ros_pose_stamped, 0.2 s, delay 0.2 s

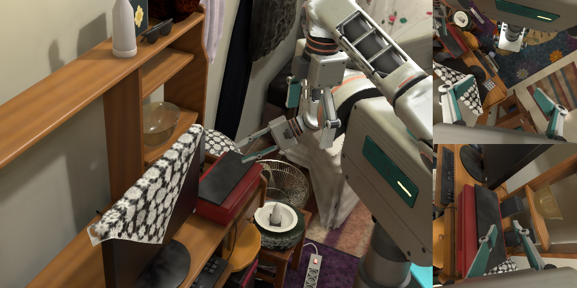R 235 -568 196, 86 -16 -48, 39 -39 83, 42. L 341 -28 678, 0 0 -100, 0 100 0, 144. Camera 856 790 1307, -29 -75 -59, -95 32 5
right_pose: {position: {x: 0.2346, y: -0.5679, z: 0.1957}, orientation: {x: 0.742, y: 0.438, z: 0.384, w: 0.334}}
right_gripper: {position: 0.0424}
left_pose: {position: {x: 0.3412, y: -0.0284, z: 0.6782}, orientation: {x: 0.001, y: -1.000, z: 0.001, w: 0.000}}
left_gripper: {position: 0.1440}

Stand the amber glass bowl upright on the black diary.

right_pose: {position: {x: 0.3018, y: -0.6073, z: 0.2746}, orientation: {x: 0.773, y: 0.477, z: 0.315, w: 0.277}}
right_gripper: {position: 0.0454}
left_pose: {position: {x: 0.3416, y: -0.0281, z: 0.6782}, orientation: {x: 0.001, y: -1.000, z: 0.001, w: 0.000}}
